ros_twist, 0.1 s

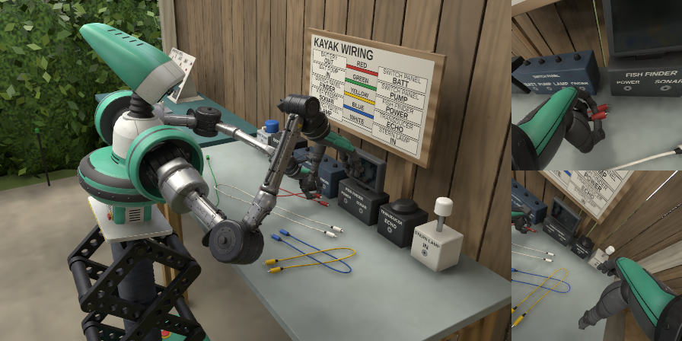R 390 -452 320, 0 0 -100, 100 0 0, 96, tips 15 -12 123, 21 106 124, 4 106 125, -13 107 122, -28 104 102. L 598 -117 41, 16 -34 -93, -88 -47 1, 1, tips 18 -34 106, 20 -57 108, 6 -44 65, -9 -41 57, -21 -41 52. Base. Camera -259 -1261 805, 43 80 -42, 88 -48 -1

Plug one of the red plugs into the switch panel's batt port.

right_twist: {linear: {x: 0.000, y: 0.000, z: 0.000}, angular: {x: 0.00, y: 0.00, z: 0.00}}
right_gripper: {position: 0.096}
right_thumb: {thumb_x: 0.000, thumb_y: 0.000, thumb_z: 0.000}
right_index: {index_x: 0.000, index_y: 0.000, index_z: 0.000}
right_middle: {middle_x: 0.000, middle_y: 0.000, middle_z: 0.000}
right_ring: {ring_x: 0.000, ring_y: 0.000, ring_z: 0.000}
right_little: {little_x: 0.000, little_y: 0.000, little_z: 0.000}
left_twist: {linear: {x: 0.002, y: 0.229, z: 0.044}, angular: {x: -0.07, y: 0.18, z: 1.03}}
left_gripper: {position: 0.000}
left_thumb: {thumb_x: 0.003, thumb_y: -0.015, thumb_z: -0.011}
left_index: {index_x: 0.002, index_y: 0.014, index_z: -0.013}
left_middle: {middle_x: 0.000, middle_y: -0.010, middle_z: -0.015}
left_ring: {ring_x: 0.000, ring_y: 0.000, ring_z: 0.000}
left_little: {little_x: 0.000, little_y: 0.000, little_z: 0.000}
cmd_vel: {linear: {x: 0.000, y: 0.000}, angular: {z: 0.00}}
